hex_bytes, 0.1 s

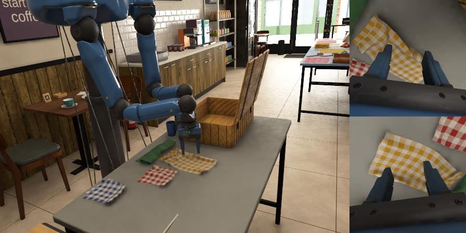R 29 554 1064, 2 99 10, -100 1 2, 56. L 21 555 1224, -1 99 -12, 100 1 -3, 56. Base. Camera 1451, -3 34 94, 100 7 0

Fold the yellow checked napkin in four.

7FB8518078137EA8C95E97C582A80B8167F78CD5EA800800800
